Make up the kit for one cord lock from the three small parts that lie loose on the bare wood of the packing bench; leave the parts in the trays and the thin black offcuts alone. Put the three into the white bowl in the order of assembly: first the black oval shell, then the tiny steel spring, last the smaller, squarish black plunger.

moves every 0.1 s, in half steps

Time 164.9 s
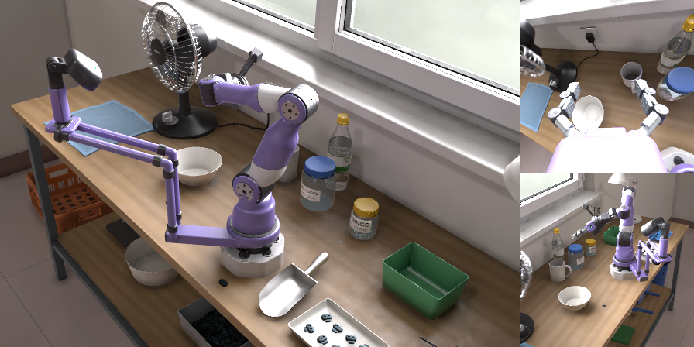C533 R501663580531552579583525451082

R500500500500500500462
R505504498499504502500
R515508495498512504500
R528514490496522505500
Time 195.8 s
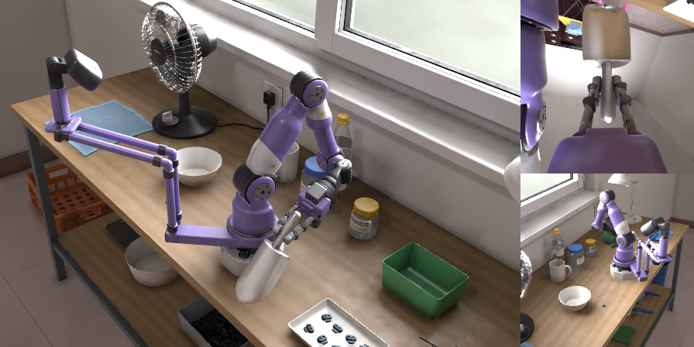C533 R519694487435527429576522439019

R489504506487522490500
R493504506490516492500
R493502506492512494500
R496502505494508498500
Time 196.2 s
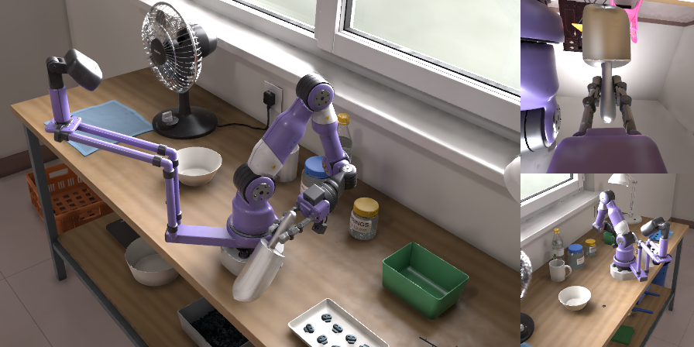C533 R518695488428526435569513429019

R499500502496504498500
R500500500
hold
hold
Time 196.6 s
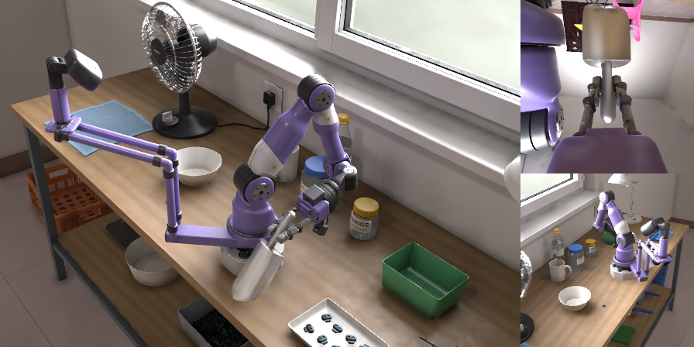C533 R517695488427525437567510426019

R500506500
R502514501501502498500
R504520502
R505522504503500499500
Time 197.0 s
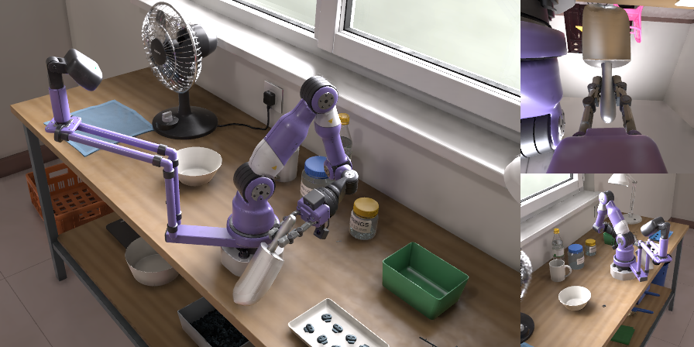C533 R518698488426526438566510426019

R505518504503500497500
R505510504502502494500
R505500504502502490500
R507492505503502488500
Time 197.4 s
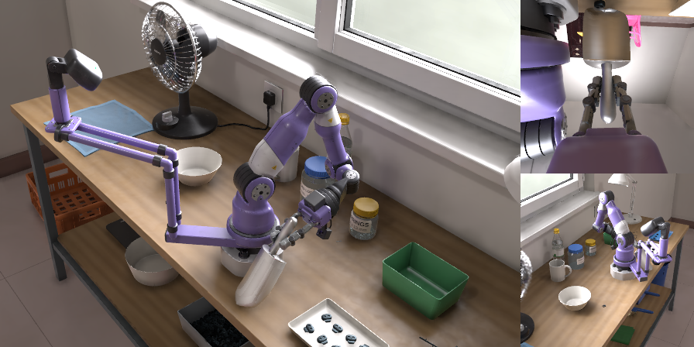C533 R519700489427531439566508425019

R510490502505500489500
R513490501506498490500
R513490501506498490500
R513490501507496488500
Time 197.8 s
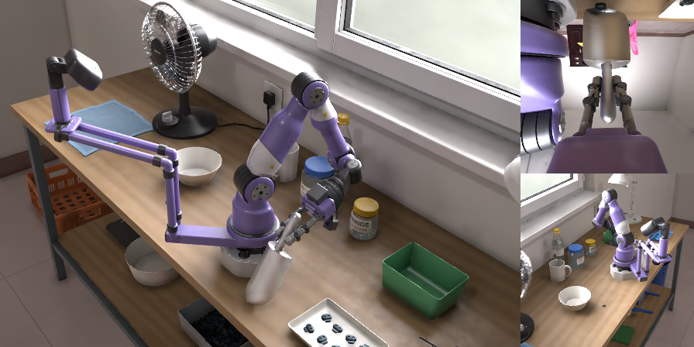C533 R521698490431540440567506426019

R514490502510494487500
R516488502512494486500
R518488503516494487500
R517490505516492487500
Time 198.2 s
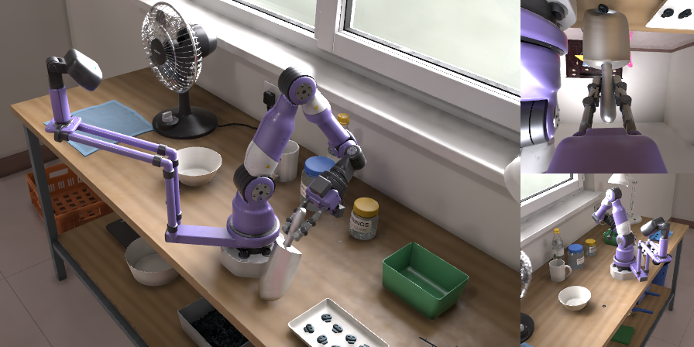C533 R525696490437551442571507430019

R517492505516490487500
R518492508518490488500
R519492512517490490500
R521494517515488491500
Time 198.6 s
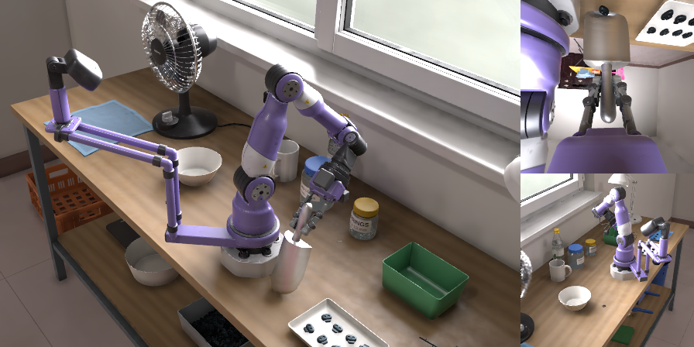C533 R529693493448565445577509437019

R518498525510486491500
R517500531508482492500
R515500537505480493500
R514498540503480493500
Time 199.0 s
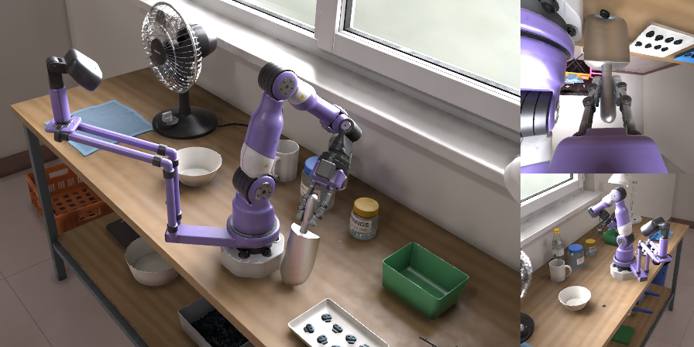C533 R533693500459569440586507449019

R510498543503476493500
R508500544501474492500
R508500544501474492500
R508500544502472494500
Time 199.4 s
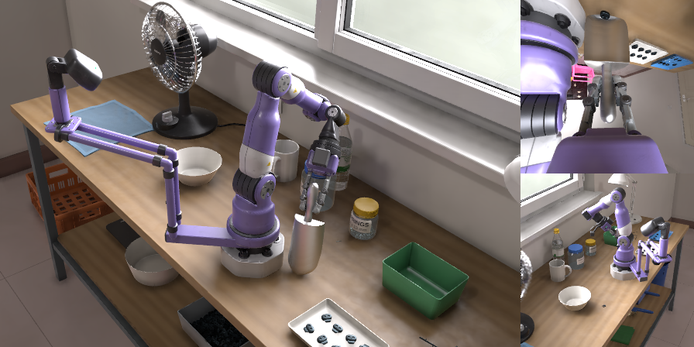C533 R535693510476571434595502468019

R508500542502472494500
R508500542503472493500
R506500542504472495500
R505500539503472497500
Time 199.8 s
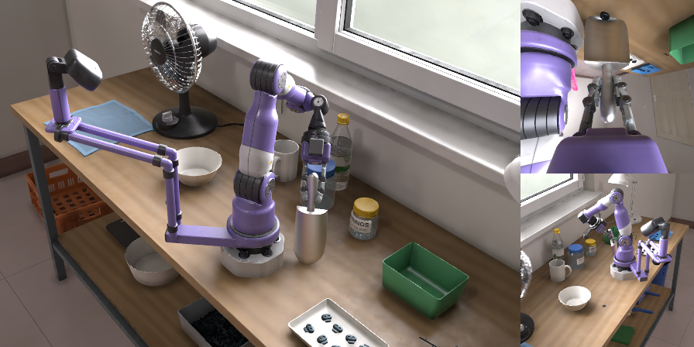C533 R536693518492573432599499487019

R505500535503478497500
R504500528503482497500
R502500520503486497500
R502500516503490497500
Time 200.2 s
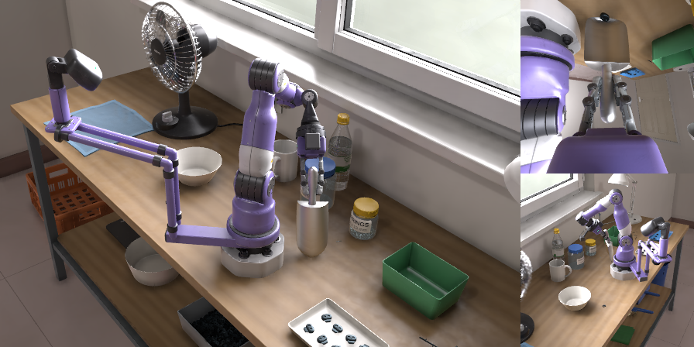C533 R537693525505573432600496503019

R502500512503494499500
R501500507502496501500
hold
hold
hold
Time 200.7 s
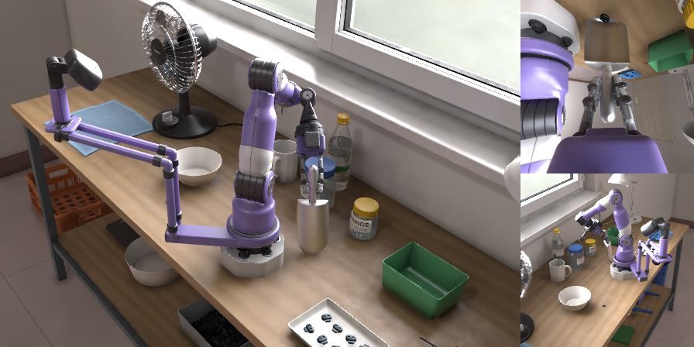C533 R537693527506574433600497505019

R505494489504496502500
R511488479508490506500
R522484474511482511500
R530480476511474515500
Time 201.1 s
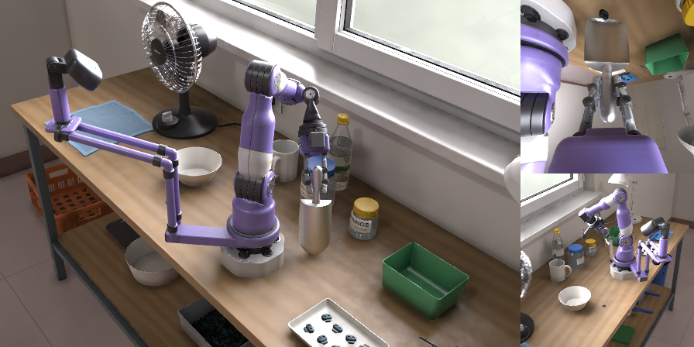C533 R540691523508578438599501513019

R530478476511470520500
R527480477509470519500
R522488479507470520500
R517494481505472524500
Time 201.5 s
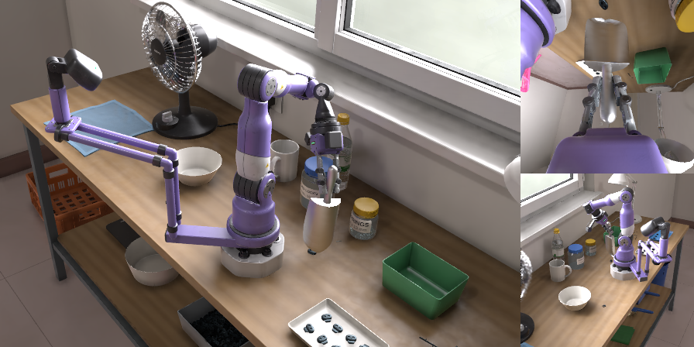C533 R545687518508584447592514535019

R512498481503472525500
R509502484503472525500
R504506484503474525500
R504510484501474524500
